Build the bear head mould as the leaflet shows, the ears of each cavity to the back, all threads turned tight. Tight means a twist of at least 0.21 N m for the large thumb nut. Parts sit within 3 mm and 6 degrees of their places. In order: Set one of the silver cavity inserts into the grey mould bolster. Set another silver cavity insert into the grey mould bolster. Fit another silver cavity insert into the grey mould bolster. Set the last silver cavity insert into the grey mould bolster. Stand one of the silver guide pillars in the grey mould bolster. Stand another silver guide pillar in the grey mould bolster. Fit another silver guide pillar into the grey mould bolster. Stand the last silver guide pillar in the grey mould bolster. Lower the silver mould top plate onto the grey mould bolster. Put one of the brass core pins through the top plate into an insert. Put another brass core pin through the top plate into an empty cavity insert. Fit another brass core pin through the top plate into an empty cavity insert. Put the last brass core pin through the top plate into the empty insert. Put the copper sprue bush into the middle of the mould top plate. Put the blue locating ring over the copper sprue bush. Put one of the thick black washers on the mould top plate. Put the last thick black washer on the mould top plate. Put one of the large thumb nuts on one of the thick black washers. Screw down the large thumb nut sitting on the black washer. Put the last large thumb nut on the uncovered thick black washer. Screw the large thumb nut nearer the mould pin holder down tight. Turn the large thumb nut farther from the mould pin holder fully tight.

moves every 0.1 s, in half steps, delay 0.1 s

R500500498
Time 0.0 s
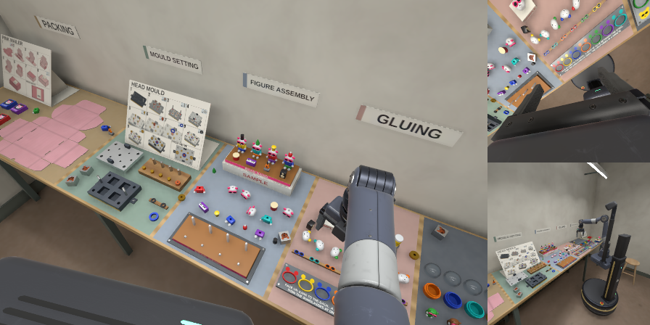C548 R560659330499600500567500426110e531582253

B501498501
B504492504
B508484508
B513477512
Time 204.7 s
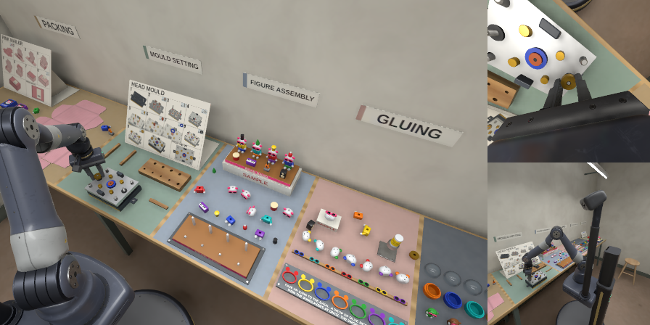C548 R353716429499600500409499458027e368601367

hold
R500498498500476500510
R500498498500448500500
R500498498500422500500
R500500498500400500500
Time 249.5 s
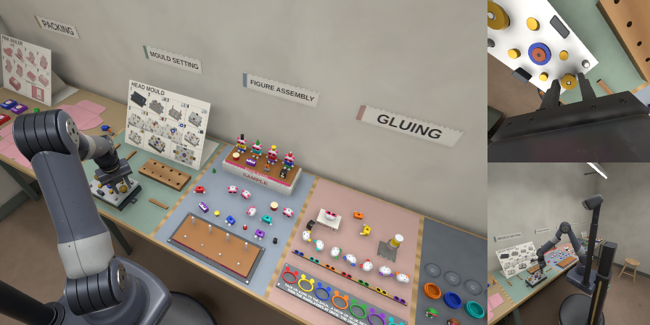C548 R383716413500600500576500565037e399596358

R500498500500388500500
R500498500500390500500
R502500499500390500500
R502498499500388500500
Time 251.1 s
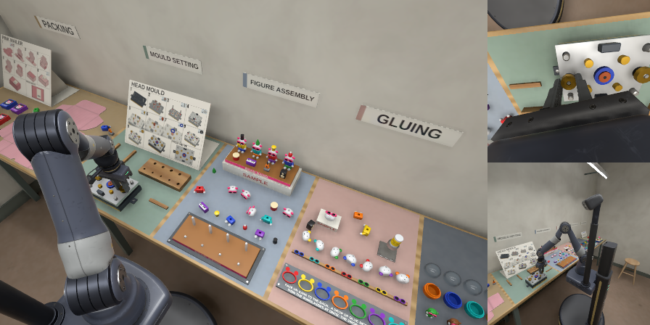C548 R383716413500600500407500537028e399596358

R500500498500610500500
R502500499500612500500
R502500499500610500500
R502500499500610500500
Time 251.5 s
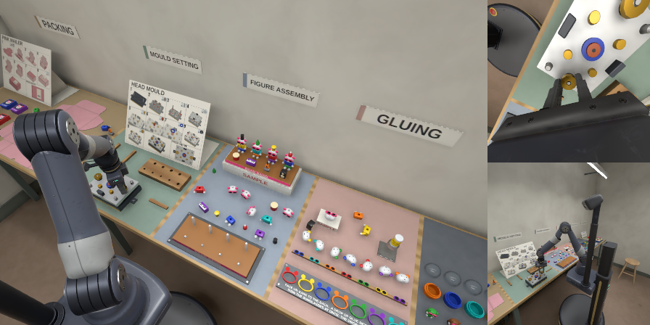C548 R383716413500600500466500594028e399596358

R502500499500610500500
R502500499500612500500
R500500498500610498500
R500500498500610498500
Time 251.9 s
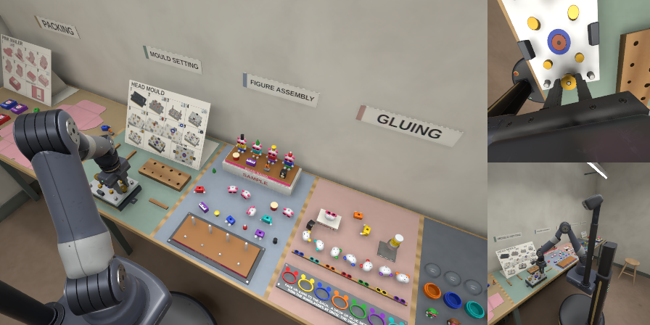C548 R383716413500600499547501588028e399596358

R500500498500612500500
R500500498502612500500
R500500498502610500500
R500500498500612500500
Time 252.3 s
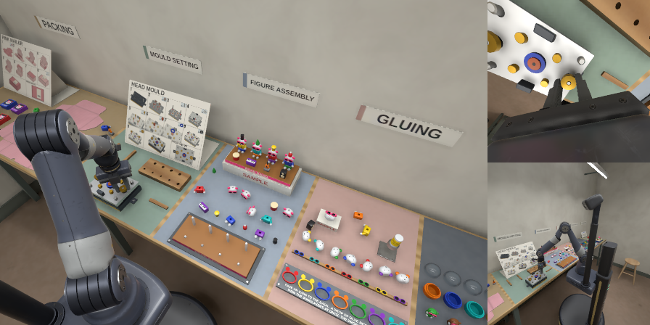C548 R383716413500600499597500524028e399596358

R500500498500612500500
R500500498500610500500
R500500498500610500500
R500500498500610500500
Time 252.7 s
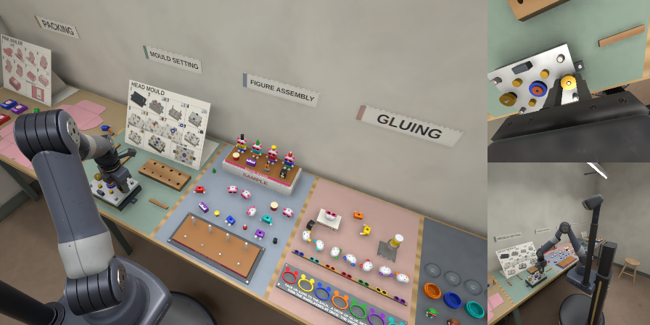C548 R383716413500600499582499443028e399596358

R500500498500612500500
R500500498500610500500
R500500498500612500500
R500500498500612500500
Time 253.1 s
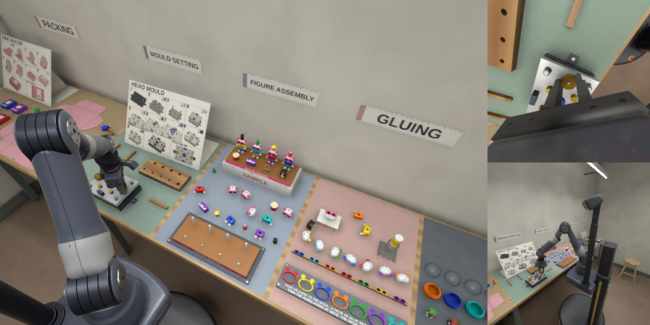C548 R383716413499600499512499401027e399596358

R500500498500610500500
R500500498500610498500
R500500498500608498500
R500500498500588500500
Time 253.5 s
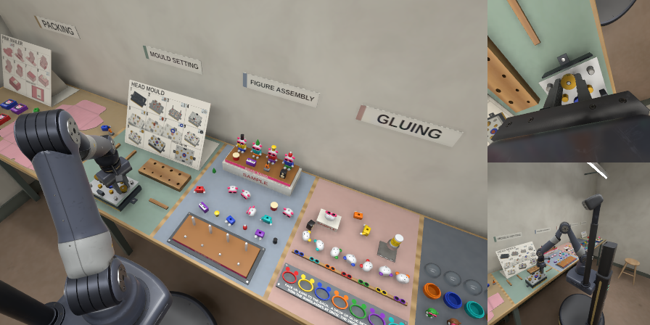C548 R383716413499600499434499425027e399596358

R500498498500564500500
R500498498500534498500
hold
hold
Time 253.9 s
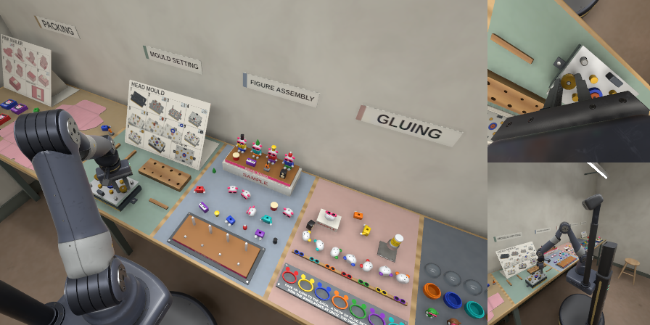C548 R383716413499600499410499456027e399596358

hold
R500498498500476500510
R502498499500448500500
R502498499502420500500
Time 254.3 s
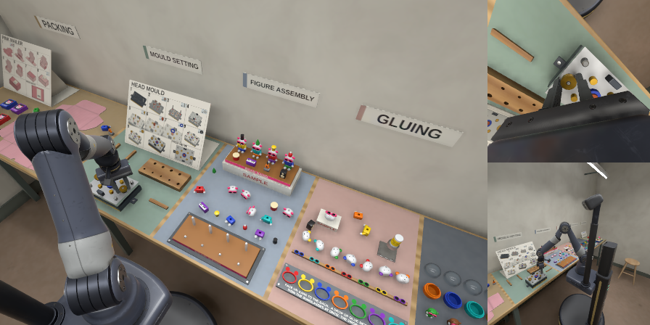C548 R383716413499600499416499445035e399596358

R502500499502400500500
R502500499500390500500
R500498498500390500500
R500498498500390500500
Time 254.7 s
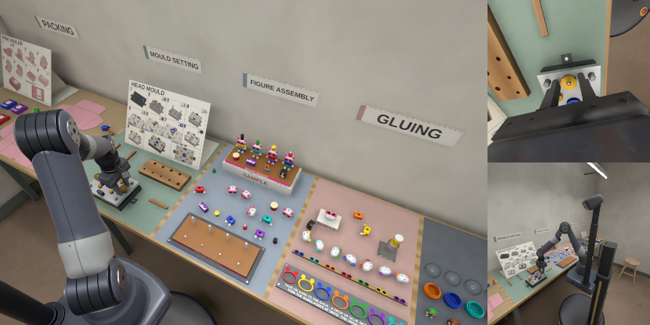C548 R383716413499600499476499403037e399596358

R502498499500388500500
R502498499500390500500
R500498498500390500500
R500500498500388500500
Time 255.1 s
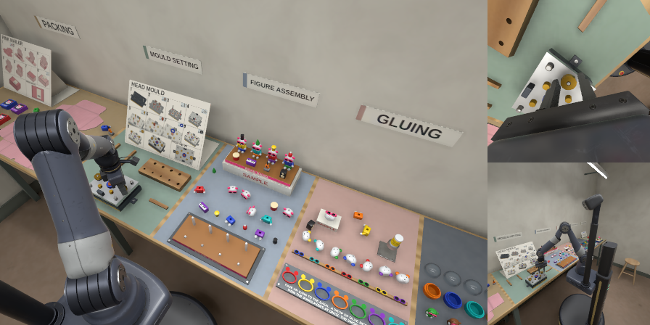C548 R383716413500600499556499417037e399596358

R502500499500390500500
R502498499498390500500
R500498498498390500500
R500500500500390502500
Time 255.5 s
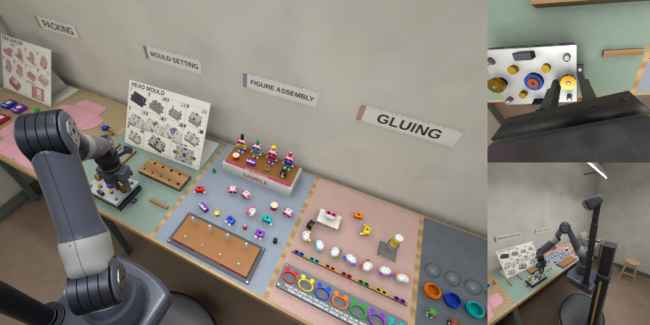C548 R383716413500600499599499487037e399596358

R502498499500388502500
R502498499500390500500
R500498498500390500500
R500500498500388500500
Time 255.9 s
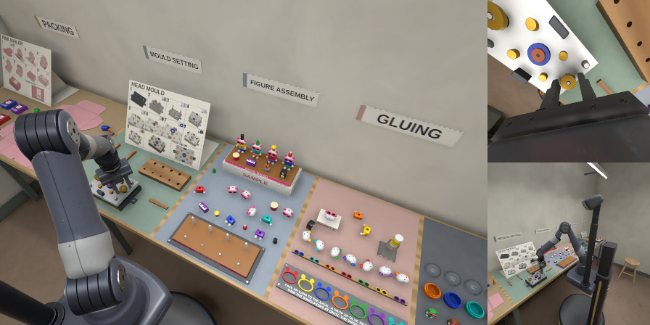C548 R383716413500600499576500565037e399596358

R502498499500388500500
R502498499500390500500
R500498498500390500500
R500500498500390500500
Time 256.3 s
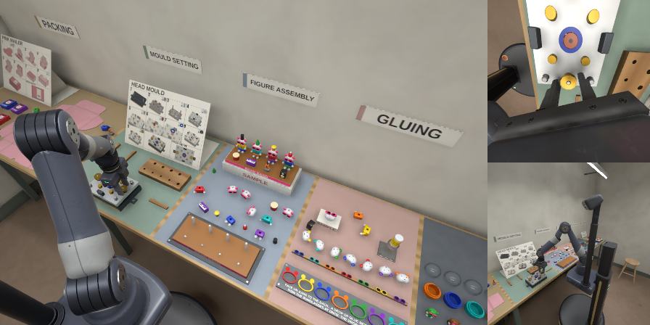C548 R383716413500600499501501600037e399596358

R500500500500390500500
R502498499500390502500
R502498499500388502500
R500498498500388500500
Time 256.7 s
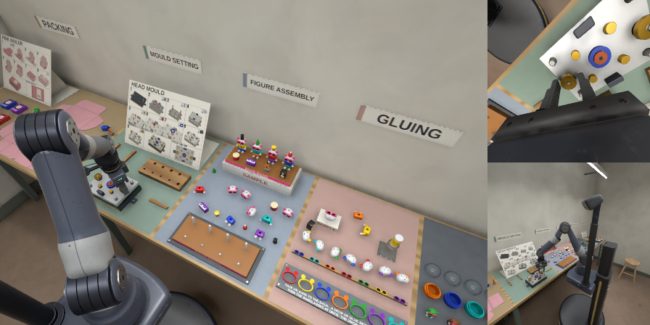C548 R383716413500600500426500568037e399596358

R500500498500392500500
R500498498500414500500
R502498499500442500463
R500498498500488500500
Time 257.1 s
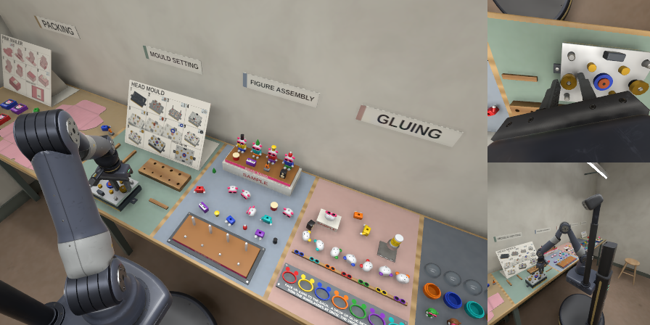C548 R383716413500600499400500503037e399596358

R500500498502536500500
R502500499502576500500
R502500499500600500500
R502500499500610500500
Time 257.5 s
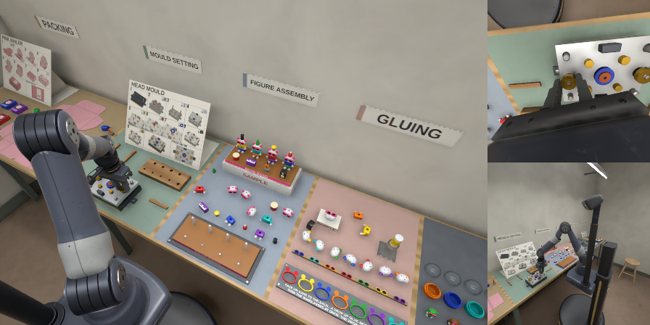C548 R383716413500600500407500537029e399596358

R502500499500612500500
R502500499500612500500
R502500499500610500500
R502500499500610500500
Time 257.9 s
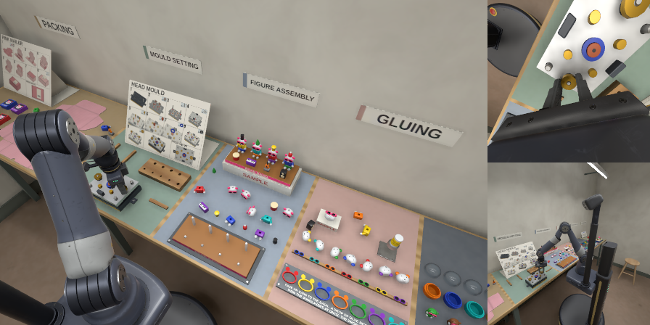C548 R383716413500600499466501594029e399596358

R502500499500610500500
R502500499500612500500
R502500499500612498500
R502500499500612498500
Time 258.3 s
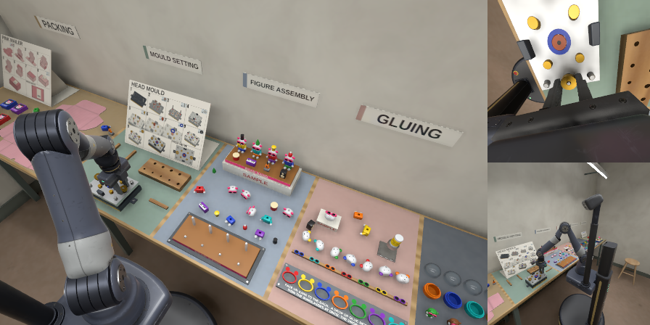C548 R383716413500600499547501588029e399596358

R502500499500612500500
R502500499502610500500
R502500499500610498500
R502500499500612498500
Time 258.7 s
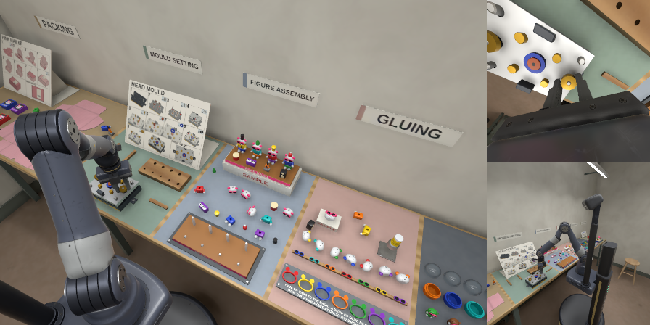C548 R383716413500600499597501523029e399596358

R502500499500610498500
R502500499500610498500
R502500499500610498500
R502500499500610498500
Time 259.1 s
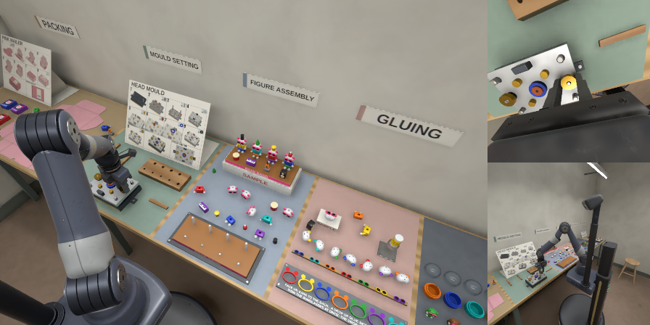C548 R383716413499600499582500443029e399596358

R502500499500612498500
R500500498500612498500
R500500498500612500500
R500500498500610500500
